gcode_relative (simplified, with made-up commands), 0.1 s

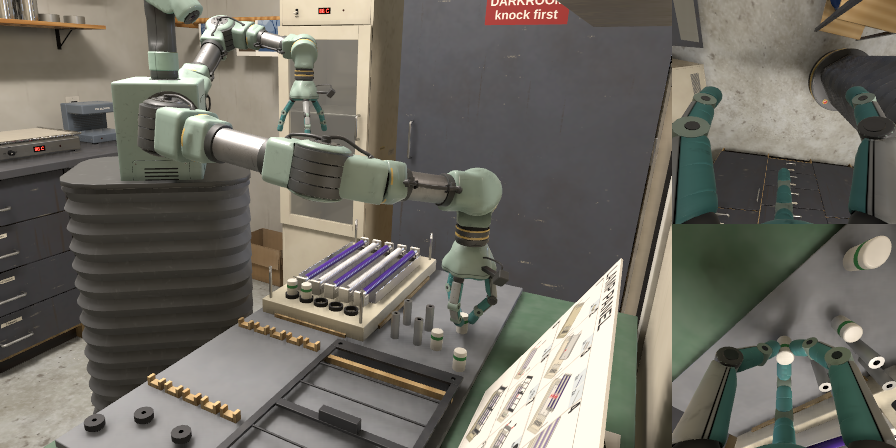R 584 -462 901, 0 0 -100, -94 33 0, 14, tips 0 -14 146, 13 8 145, -14 8 146. L 394 376 1141, 0 0 -100, 0 -100 0, 142, tips 0 82 147, 71 -41 147, -71 -41 147. Base. Camera 173 -1279 1359, 19 93 -30, 98 -19 2

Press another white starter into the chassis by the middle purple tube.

T1 G91 G1 X-5.4 Y2.2 Z13.9 A0.0 B0.0 C0.0 S12.8
